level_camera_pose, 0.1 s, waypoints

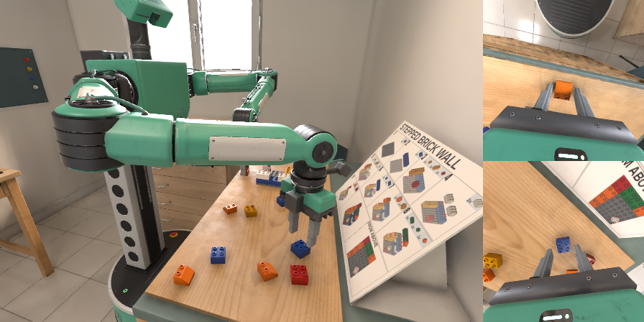R 133 345 416, 0 100 0, 53 0 -85, 44. L 10 377 845, 1 100 0, 26 0 97, 44. Base. Camera 406, 0 37 93, 100 1 0
R533586354500600500553500415044 L503594461501600500526500597044 B500500500

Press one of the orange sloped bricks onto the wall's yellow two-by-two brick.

R533586354501600500554500416044 L503594461501600500527500596044
